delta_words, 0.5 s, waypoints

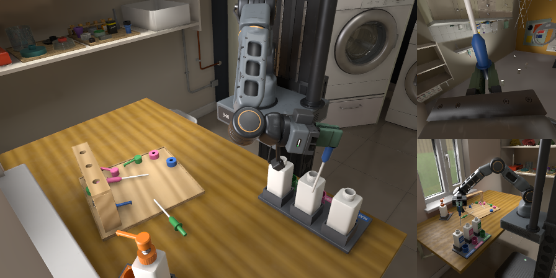R 248 354 530, 99 16 -2, 1 7 100, 10. Base. Camera 647, -3 55 84, 100 5 0

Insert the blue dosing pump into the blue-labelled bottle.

R right 50 up 33 near 31 tipaway 4 cw 1 tipright 10 close 3 B500500500
